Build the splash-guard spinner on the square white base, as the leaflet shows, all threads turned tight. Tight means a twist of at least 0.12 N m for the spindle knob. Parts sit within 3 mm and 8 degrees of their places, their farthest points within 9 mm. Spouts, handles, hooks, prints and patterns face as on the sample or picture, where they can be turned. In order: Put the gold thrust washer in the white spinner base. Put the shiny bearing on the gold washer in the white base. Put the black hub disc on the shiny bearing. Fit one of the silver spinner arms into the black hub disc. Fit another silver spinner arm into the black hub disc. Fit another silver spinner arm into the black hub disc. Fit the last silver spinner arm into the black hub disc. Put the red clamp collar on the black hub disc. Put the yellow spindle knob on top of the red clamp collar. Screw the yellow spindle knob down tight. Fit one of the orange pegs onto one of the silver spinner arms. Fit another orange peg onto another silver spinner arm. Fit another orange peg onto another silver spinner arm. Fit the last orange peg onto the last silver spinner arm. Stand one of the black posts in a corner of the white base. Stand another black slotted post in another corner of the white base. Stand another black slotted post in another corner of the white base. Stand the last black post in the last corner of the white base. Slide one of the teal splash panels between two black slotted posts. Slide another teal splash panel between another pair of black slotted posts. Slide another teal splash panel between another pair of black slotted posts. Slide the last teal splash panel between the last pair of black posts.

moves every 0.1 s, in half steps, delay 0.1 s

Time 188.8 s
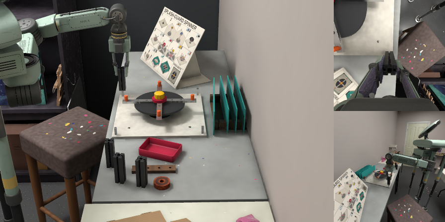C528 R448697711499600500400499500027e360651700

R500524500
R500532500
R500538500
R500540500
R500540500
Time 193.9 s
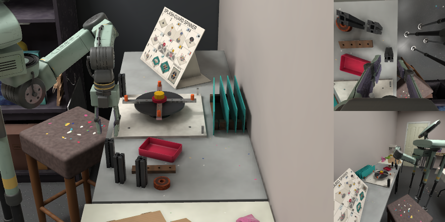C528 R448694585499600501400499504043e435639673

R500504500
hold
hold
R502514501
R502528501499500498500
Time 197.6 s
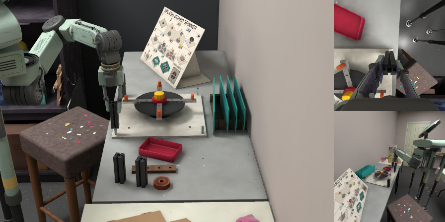C528 R448698631500600500400500500027e390649700

R500520500
R500528500
R500534500
R500534500
R500532500e500506500
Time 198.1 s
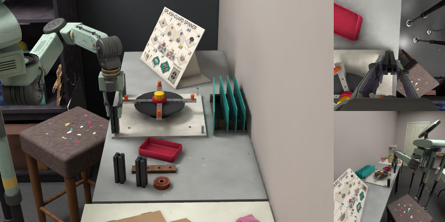C528 R448703631500600500400500500027e391651700

R500528500e500506500
R500524500
R500524500501500502500
hold
hold
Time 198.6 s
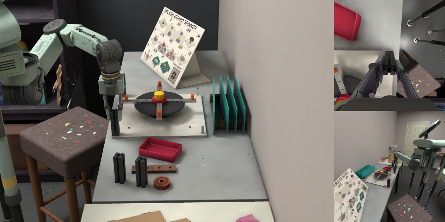C528 R448705631501600500400501500027e391652700

R500516500
R500510500
R500504500
R500498500500500500500
hold
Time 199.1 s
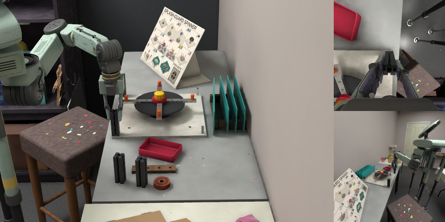C528 R448705631500600500400500500027e391652700

R500496500
hold
hold
R500498500500500500511
hold
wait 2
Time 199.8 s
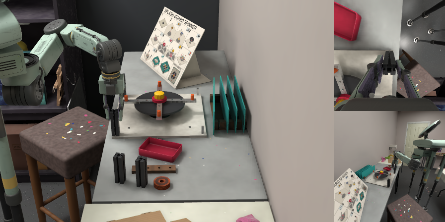C528 R448705631501600500400501500036e391652700

hold
hold
R500490500
R500474500
R501450498
R501428489e504460491
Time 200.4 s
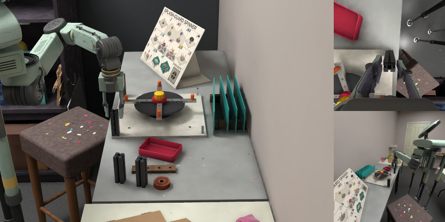C528 R448701631501600500400501500038e391651700

R504426466500502500500e528450480
R508446430500508500500e564448467
R514472401501514502505e592450455
R516488388499514502500e601454445
R516496388498514501500e611482442
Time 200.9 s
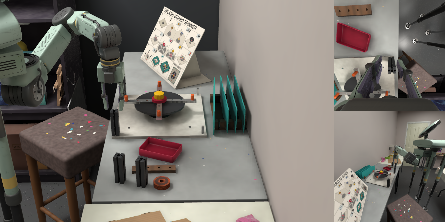C528 R450687615500600501400500506041e402639694

R514500387498514501500e620502436
R515500384498514501500
R514500389500512500500e602498417
R514498389499512498500e600510410
R516498386498514499500e589506404
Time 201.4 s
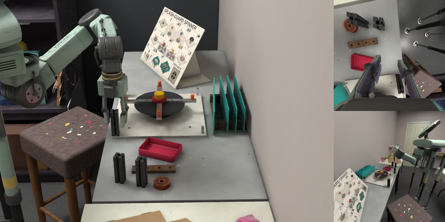C528 R455687583500600501402500519043e437636670

R516506395498512501500e569496408
R513522406500512500500e556498415
R508536430e540504438
R505542464498504499500
R503534489
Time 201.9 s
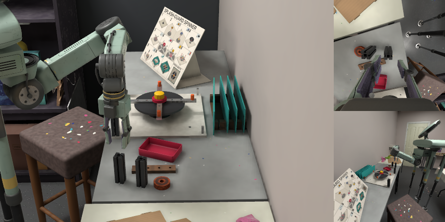C528 R458692563499600501404499527043e449636653

hold
R501504502
hold
hold
R500514500
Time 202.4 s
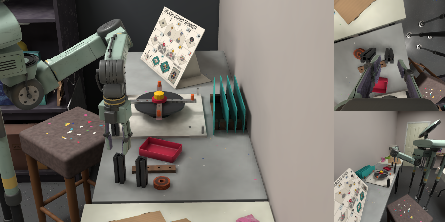C528 R458695562500600500404500528043e450638652

R500530500500502500500
R500548500
R500554500e507518502
R500546500
R500532500500500500460
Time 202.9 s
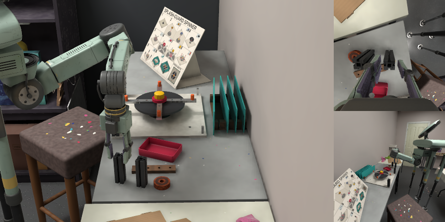C528 R458705562500600500404500528043e452642653

R500518500500500500460
R500508500499500498460
R500502500499500498461
hold
hold
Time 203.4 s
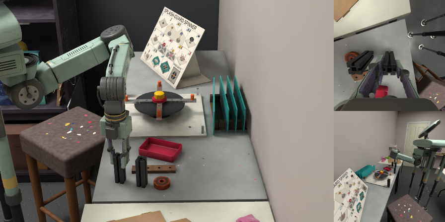C528 R458708562500600500404500528027e452643653

hold
hold
R500484500
R503464503
R514440513
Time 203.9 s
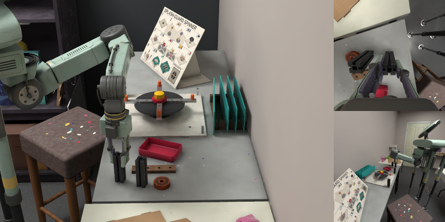C528 R458706562500600500404500528027e452643653

R527428526501498502500e478474520
R549432545501494502500e473478532
R563452560500492500500e471490541
R576468571500490500500e474502544
R580482576502490499500e478510541
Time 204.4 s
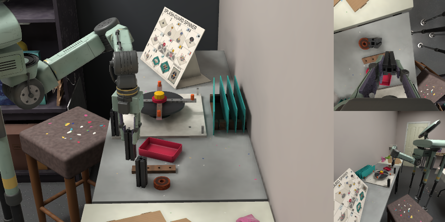C528 R469691573500600499403500524027e447639659

R582492576502490499500e480510534
R579496574501492498500e483512529
R582496576499492498500e486510524
R580494576500490500500e489510520
R580494576502490499500e493508512
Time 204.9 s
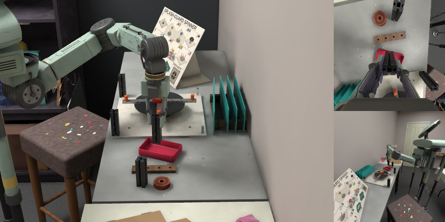C528 R490689593500600499401500516027e442642668

R582494576501490498500e496506507
R582494576501490498500e501504502
R580494576502490499500e505506497
R582494576502492499500e512506489
R581496574501492498500e514504484
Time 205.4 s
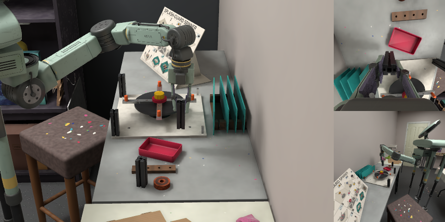C528 R512687615499600500400499507027e442644668

R579500572501490498500e516506481
R576508569499490498500e521510478
R557530551e519516485
R534548528501498498500
R513546509
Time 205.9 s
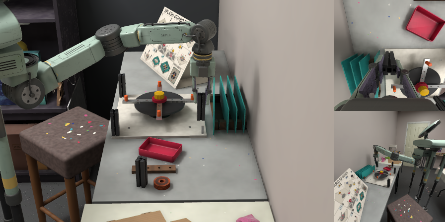C528 R528692631499600499400499501027e446647665

R502532501
R499514498
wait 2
R500500500
R500502500
R500506500
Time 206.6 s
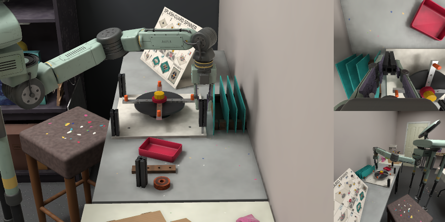C528 R528696631500600500400500501027e446650666

R500510500
R501512502
R500514500
R500518500
R500526500
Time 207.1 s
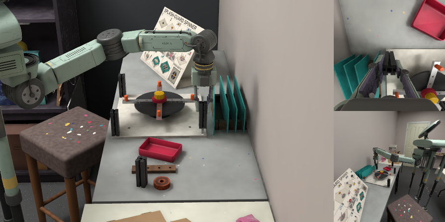C528 R528699631500600500400500501027e446652666

R500530500
R500534500
R500536500
R500534500e502508501
R500532500
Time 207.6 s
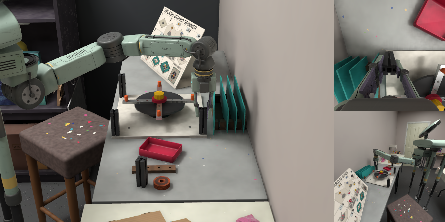C528 R528705631501600500400501500027e446654667

R500538500
R500540500501500502500
hold
hold
R501530502
R500518500501500502500
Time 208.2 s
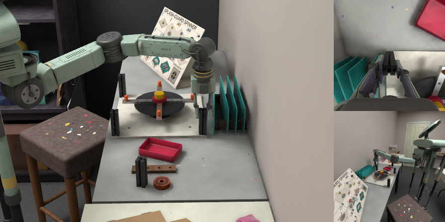C528 R528705631502600500400502500027e446654667

R500508500
R500498500500500500500
R500496500
hold
hold
R500496500500500500511
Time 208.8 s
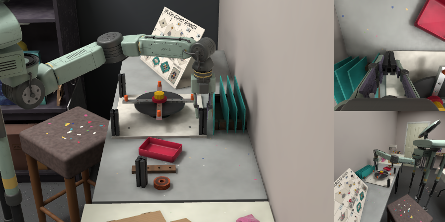C528 R528705631501600500400501500027e446654668

hold
hold
hold
hold
hold
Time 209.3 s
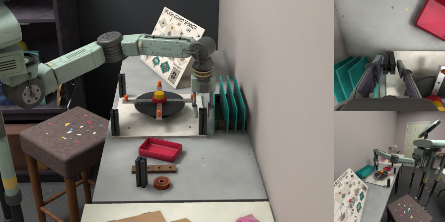C528 R528705631502600500400502500038e446654668

R500494500
R500480500
R499458498
R497432497e499464488
R481430484500502500500e492458494
R457446464500506500500e485466506
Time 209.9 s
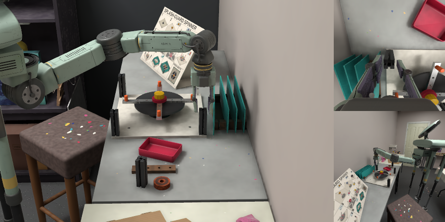C528 R528696630502600500400502500038e446650666

R436470444501508502505e478480518
R426492437501508502500e482490519
R423506433501508502500e481498522
R420512432498510501500e488500516
R423510433499510502500e490498511
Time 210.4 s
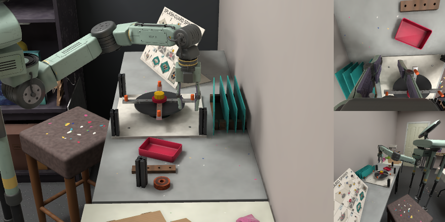C528 R513689617502600500400501506043e441645670

R420510432499510502500e493498506
R423510433499508502500e498496501
R430510440499508502500e501498498
R441508447499508502500e505498495
R457506462
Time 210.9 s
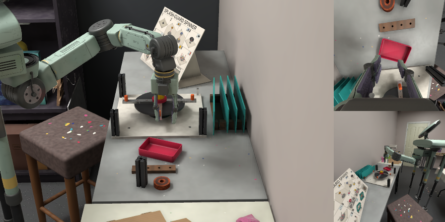C528 R492692598501600500401501515043e440643671

R476504479500502500500
hold
hold
R500500500
hold
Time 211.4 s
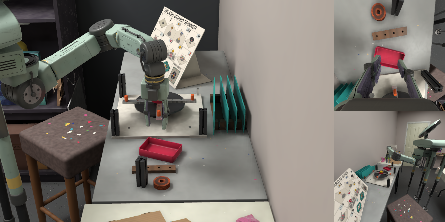C528 R487692594501600500401501517043e440643671

B504498500
B514491500
B528483499
B540475499
B545472499
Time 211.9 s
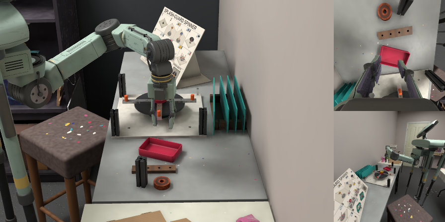C528 R496692594501600500401501517043e446643671

B543473500
B536478499
B524485499
hold
hold
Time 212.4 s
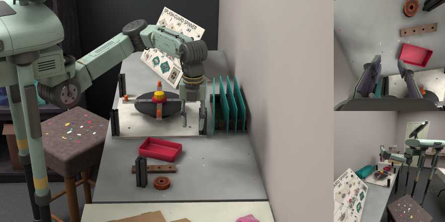C528 R518693593500600500401500517043e470643669

hold
hold
hold
hold
R487496491500502500500
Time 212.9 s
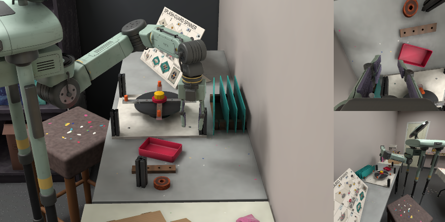C528 R517693593501600500402501517043e470643669

R476496477
R457492462500504500500
R439490448500508500500e508482481
R428488438500510500500e512478474
R423488433500508500500e514476467
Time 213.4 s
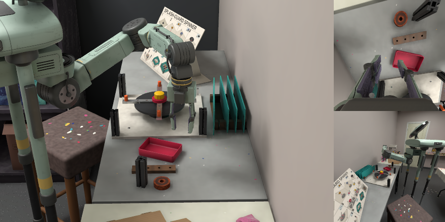C528 R505690582501600500403501522043e471640666

R420488432501508502500e519480462
R420488432501510502500e520478458
R420488430499510502500e524484450
R420492432499510502500e537508445
R429508440499508502500e540522446
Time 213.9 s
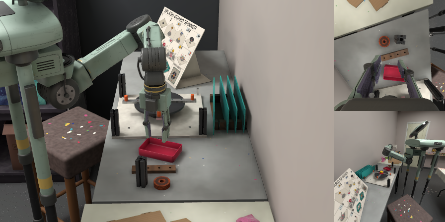C528 R484688564501600500405500530043e478636654

R444526451498506501500e529514453
R466536472500504500500
R484534488
R497522497
hold
